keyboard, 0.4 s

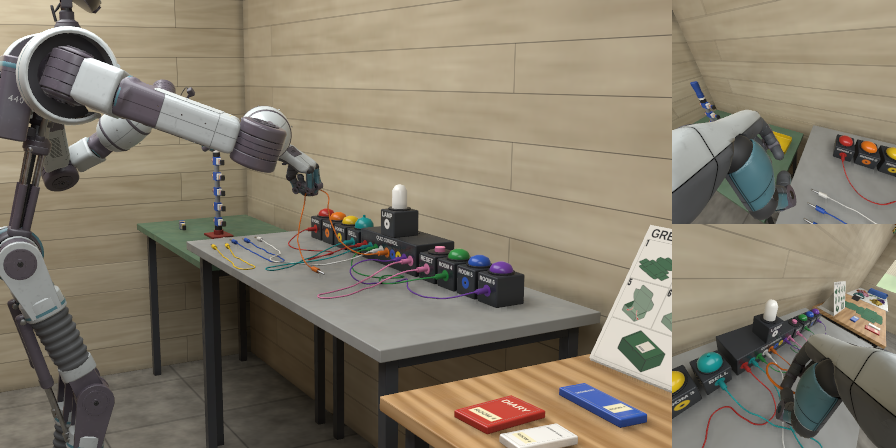R -86 357 2486, 13 97 22, 78 4 -63, 0, tips 24 49 133, 28 63 135, 9 56 79. L -400 251 2821, 43 89 -17, -38 1 -92, 10, tips 25 -37 133, 26 -80 135, 9 -55 93. Base. Camera 553, 0 17 98, 100 1 0

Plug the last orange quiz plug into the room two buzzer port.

R> a11 f55 w39 thumb 1 2 -2 index 1 -3 -2 L> x1
